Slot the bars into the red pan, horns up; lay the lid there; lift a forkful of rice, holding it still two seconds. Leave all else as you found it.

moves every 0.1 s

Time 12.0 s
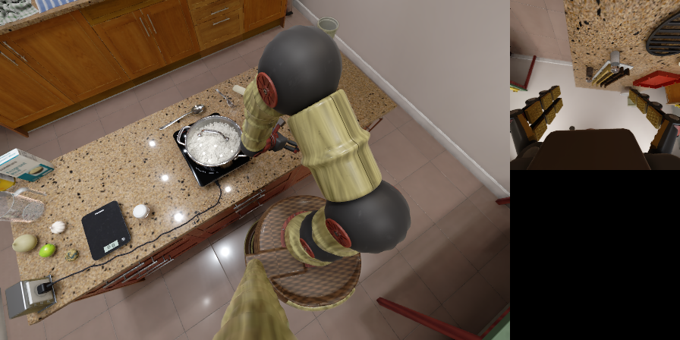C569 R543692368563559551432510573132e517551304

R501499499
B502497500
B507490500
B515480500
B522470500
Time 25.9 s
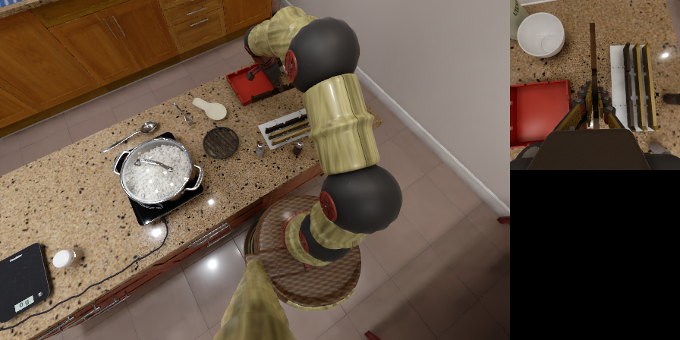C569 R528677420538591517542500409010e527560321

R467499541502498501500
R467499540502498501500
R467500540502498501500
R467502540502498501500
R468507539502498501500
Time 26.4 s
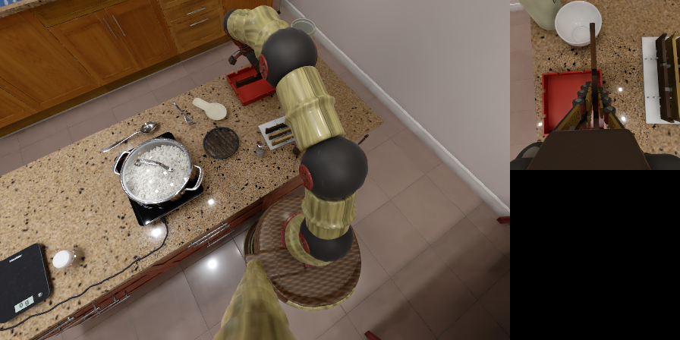C569 R510678443537591519544501410010e517574336

R470513537502498500500
R474521533502498500500
R476526529
R482525523501498501500
R487521517
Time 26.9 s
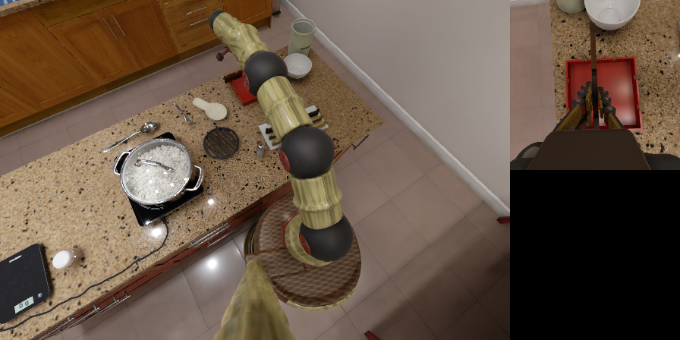C569 R496690459537591521546501411010e508598350

R492514511
R496508505
R499502501
R501499498501500500500
R502498498
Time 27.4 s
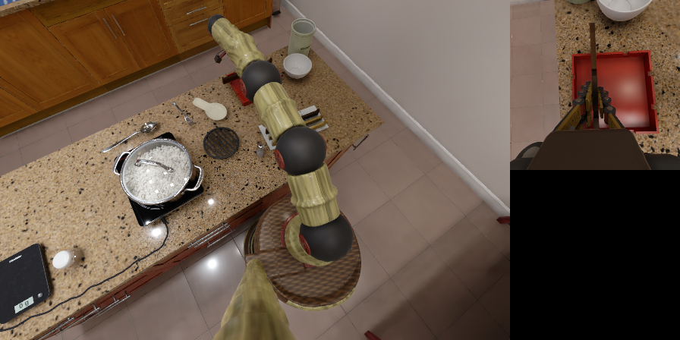C569 R493695463536591522547503412010e506605352

hold
hold
R502500499
R503502499
R503504498
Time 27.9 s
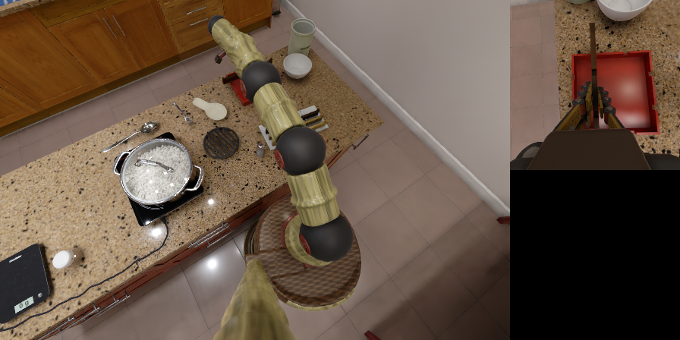C569 R493696464536590522547503412010e506606353

R503506498
R502508498
R502510499501500501500
R502508499
R502506498
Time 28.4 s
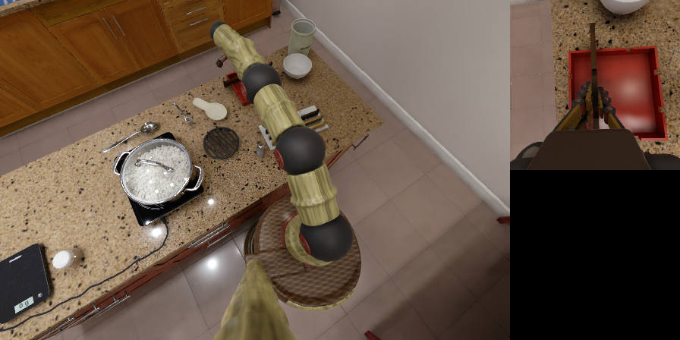C569 R493701464536591523547503412010e507608353

R502503498500500500500
R501502498
hold
hold
hold
R502500499500500500510
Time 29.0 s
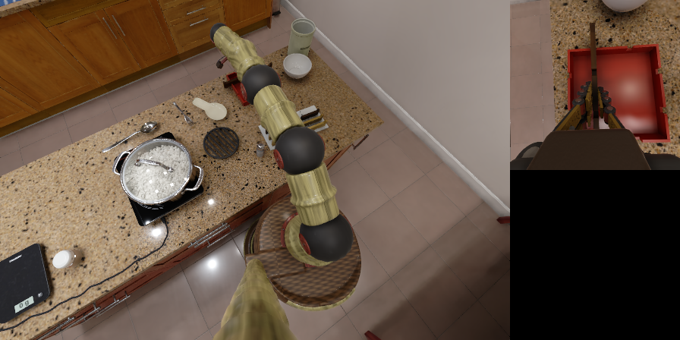C569 R493702464536591523547503412010e506609354

R502499499500500500508
R502499498
hold
hold
hold
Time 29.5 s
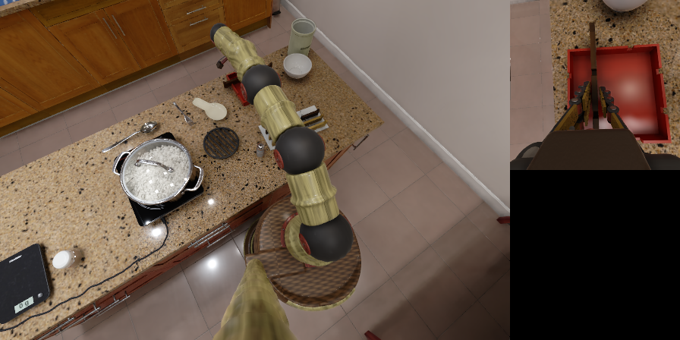C569 R493703464536591522547503412019e507609353

hold
hold
hold
hold
R502493498
R502487498
